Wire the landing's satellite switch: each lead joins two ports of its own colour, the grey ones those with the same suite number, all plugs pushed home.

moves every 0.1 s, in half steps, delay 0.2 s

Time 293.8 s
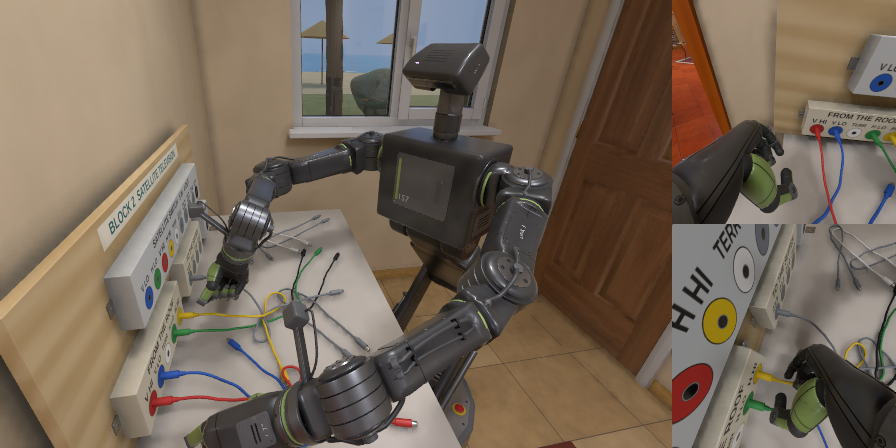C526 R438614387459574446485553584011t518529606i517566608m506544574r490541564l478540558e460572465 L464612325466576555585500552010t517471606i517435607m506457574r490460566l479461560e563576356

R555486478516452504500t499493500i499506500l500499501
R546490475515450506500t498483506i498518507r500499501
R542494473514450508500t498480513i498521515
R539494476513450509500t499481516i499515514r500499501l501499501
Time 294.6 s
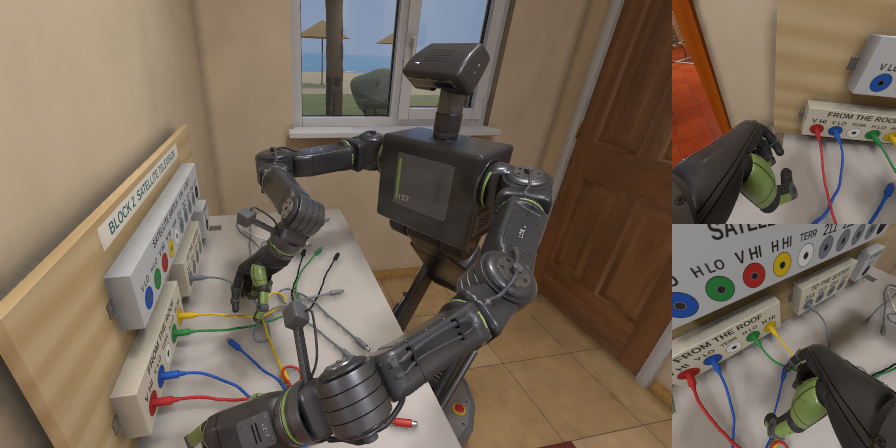C526 R460610376489583445425530559047t515504623i515589624m506543574r490540566l479539560e463564459 L464613325466576555585500552010t517471606i517435607m506457574r490460566l479461560e563576356

R539494474506450515500
R537494475506450515500
R538492473505450516500
R538492473502450517500
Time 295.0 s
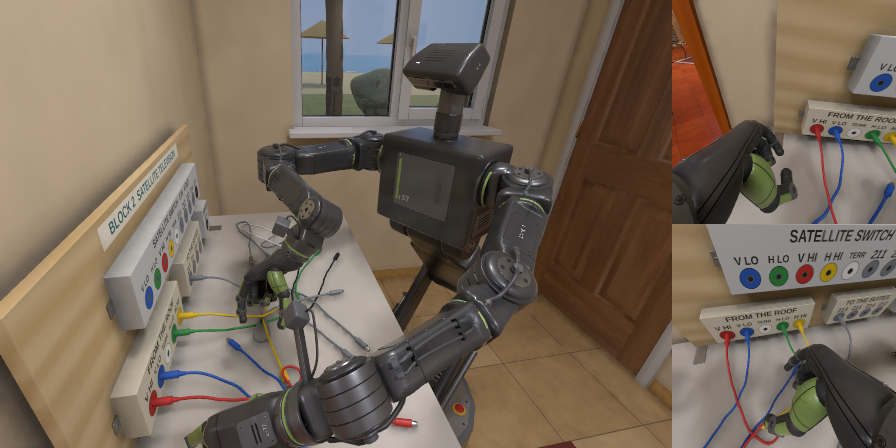C526 R470609369501586449404516523047t515504623i515590624m506543574r490540566l479539560e464561458 L464613325466576555585500552010t517471606i517435607m506457574r490460566l479461560e563576356

R538494473500450516500
R538492473499450515500
R538492473498450517500
R538492473496450516500
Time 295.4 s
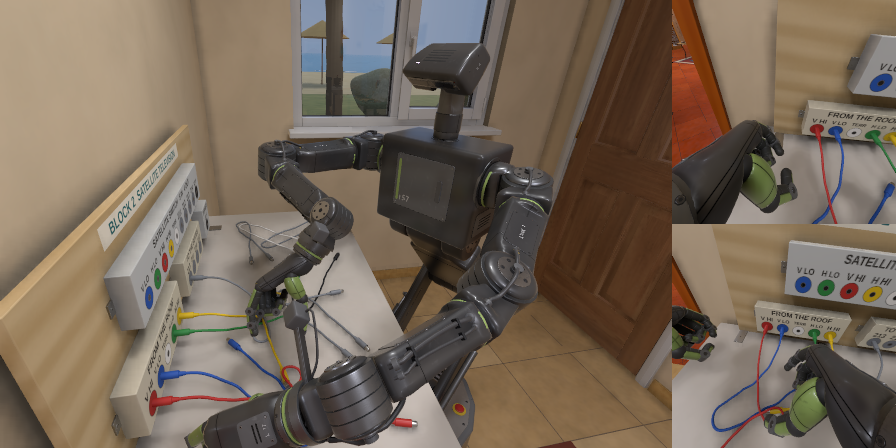C526 R478608363509587451401504490047t515504623i515590624m506543574r490540566l479539560e464559457 L464613325466576555585500552010t517471606i517435607m506457574r490460566l479461560e563576356

R538494473494450515500
R534494475492454514500
R530494478492458511500
R527496480493464508500
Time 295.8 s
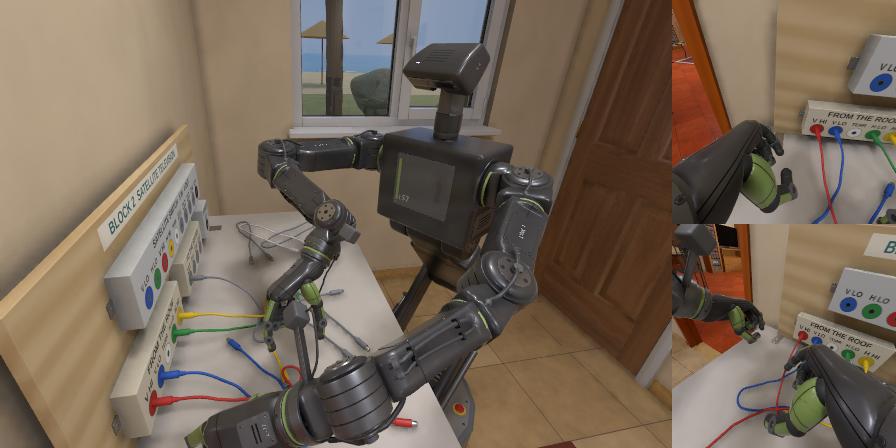C526 R486607356516587452412491454047t515504623i515590624m506543574r490540566l479539560e464559458 L464613325466576555585500552010t517471606i517435607m506457574r490460566l479461560e563576356

R522496485494470506500
R513496493495484504500
R502496501497496501500
hold
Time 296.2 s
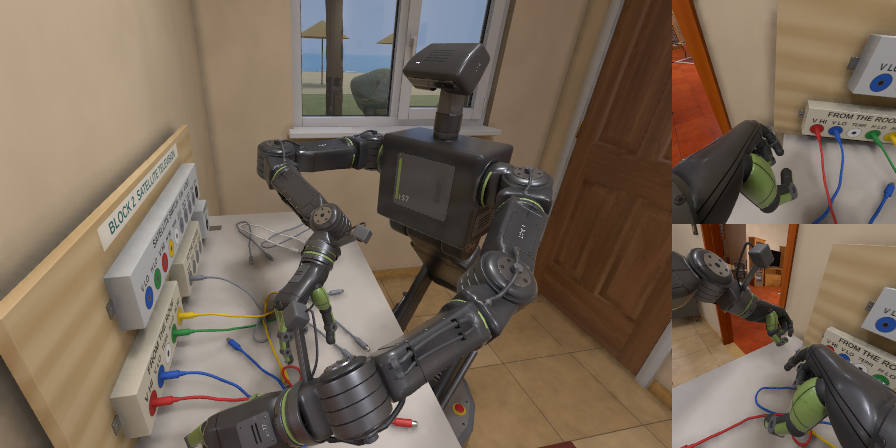C526 R491607353521586453424484437047t515504623i515590624m506543574r490540566l479539560e464559459 L464613325466576555585500552010t517471606i517435607m506457574r490460566l479461560e563576356

hold
B499500500
B491496500
B477490500
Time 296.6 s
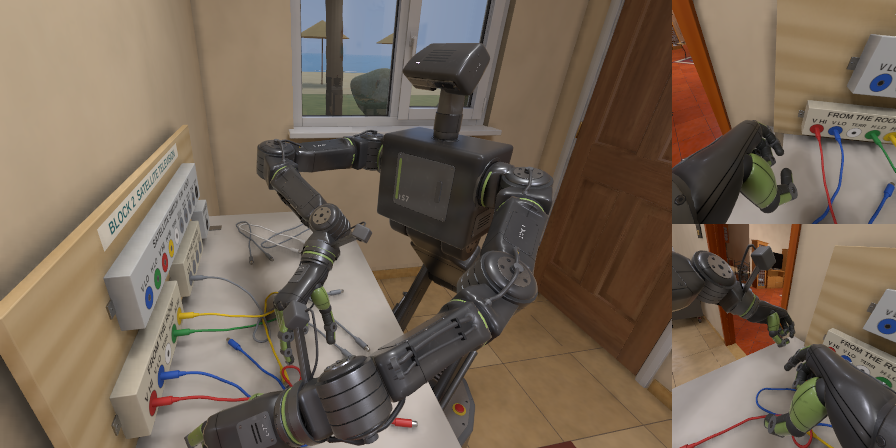C526 R491607353522586453424484437047t515504623i515590624m506543574r490540566l479539560e463559459 L464613325466576555585500552010t517471606i517435607m506457574r490460566l479461560e563576356

B464485500
B457482500
R506492510 B457481499
B465485499
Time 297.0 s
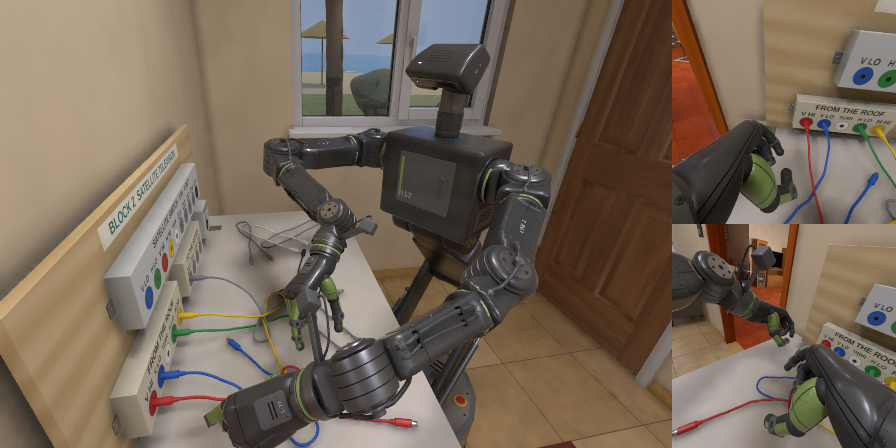C526 R497606367522585453424484437047t515504623i515590624m506543574r490540566l479539560e469559473 L470612339466576555585500552010t517471606i517435607m506457574r490460566l479461560e570576369

B480491500
L496508491501500498500
hold
hold
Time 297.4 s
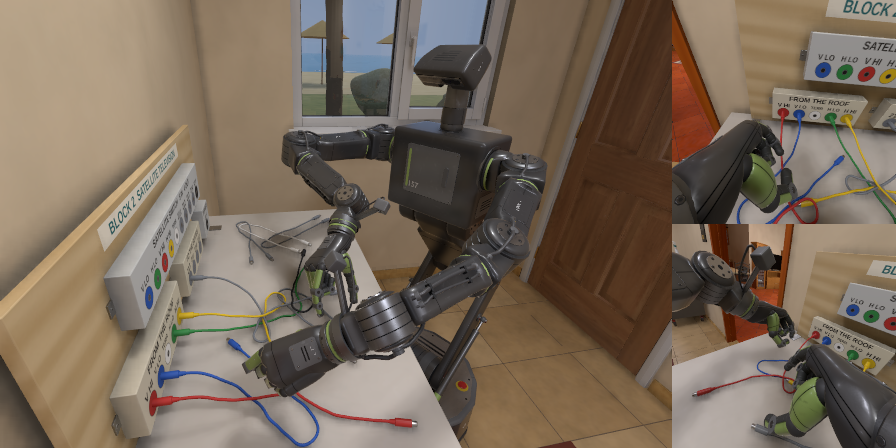C526 R502606378521585452424484437047t515504623i515590624m506543574r490540566l479539560e474559483 L475612351466577554585500552010t517471606i517435607m506457574r490460566l479461560e572576381

hold
hold
hold
hold
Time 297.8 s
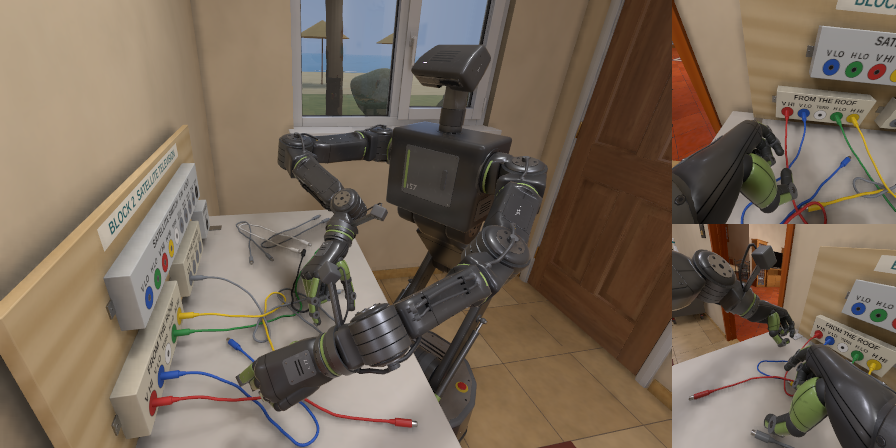C526 R501607376522586453424484437047t515504623i515590624m506543574r490540566l479539560e474559482 L474613349467577555585500552010t517471606i517435607m506457574r490460566l479461560e573576379

hold
hold
hold
R503518504
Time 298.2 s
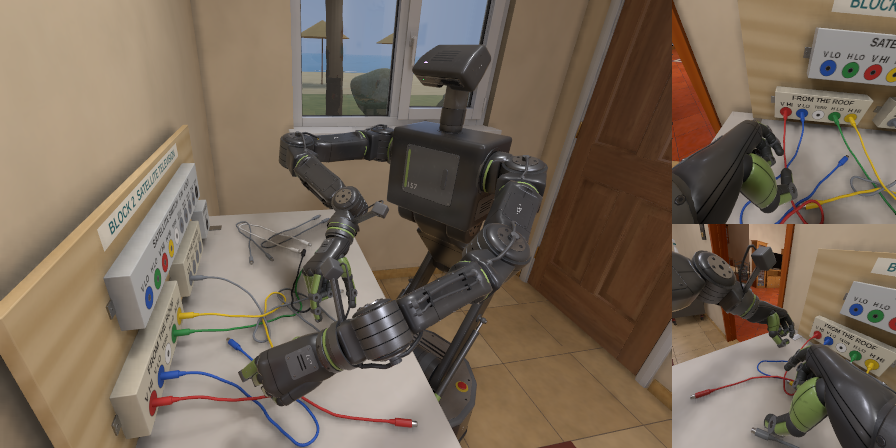C526 R501607376522586453424484437047t515504623i515590624m506543574r490540566l479539560e474559482 L474613349467577555585500552010t517471606i517435607m506457574r490460566l479461560e573576380

R504542505
R504560505
R503566504
R501558503
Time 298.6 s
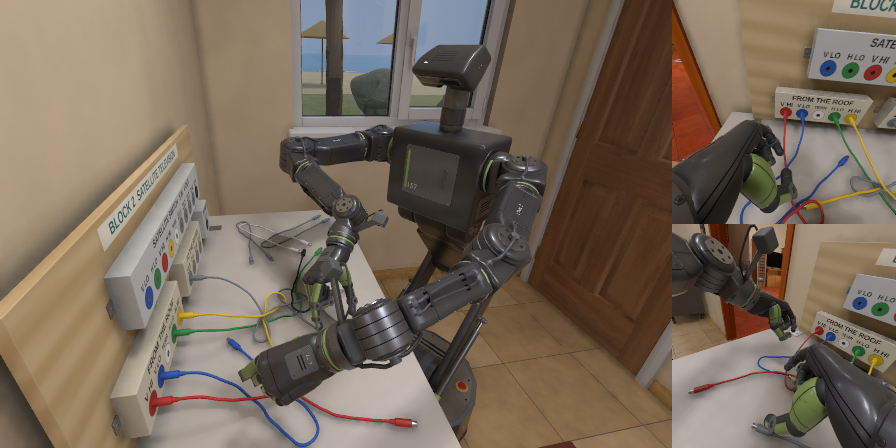C526 R502615377522586453424484437047t515504623i515590624m506543574r490540566l479539560e474565482 L474612349467577555585500552010t517471606i517435607m506457574r490460566l479461560e573576379

R501542503
R501522503
R503506504
hold
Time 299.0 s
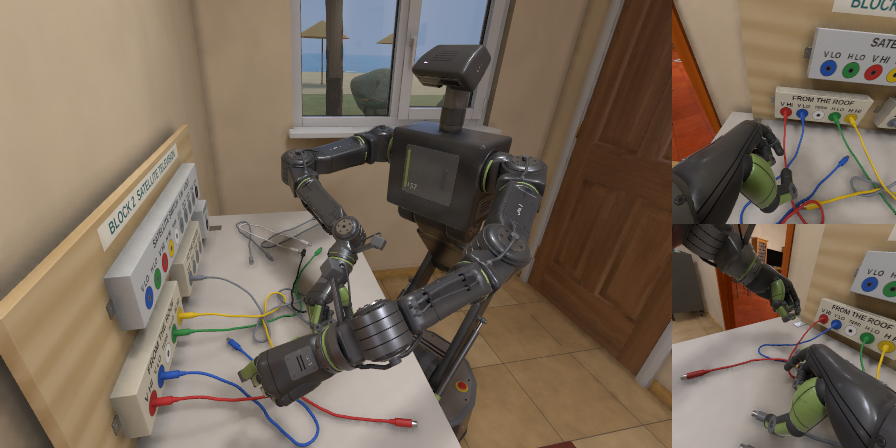C526 R502625376522586453424484437047t515504623i515590624m506543574r490540566l479539560e475571481 L474613349467577555585500552010t517471606i517435607m506457574r490460566l479461560e573576379

R501498503
R499500502
R498514499500498500500
R497528496500496500500
R497532496500496500500
